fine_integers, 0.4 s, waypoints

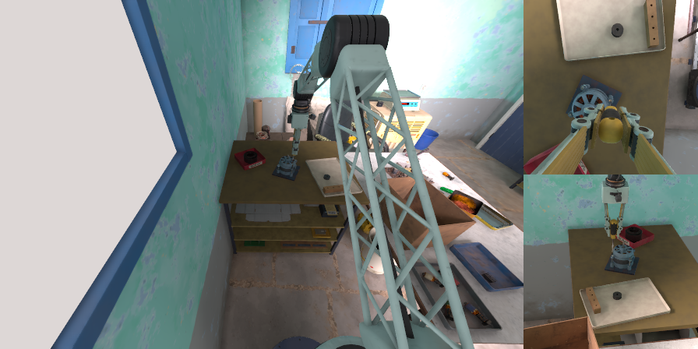R 999 23 226, 0 0 -100, -100 9 0, 30. Base. Camera 64 211 837, 75 1 -66, 1 -100 0
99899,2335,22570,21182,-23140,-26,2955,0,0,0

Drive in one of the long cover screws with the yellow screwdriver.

99852,2303,21901,19256,-24749,39,0,5,-13,0
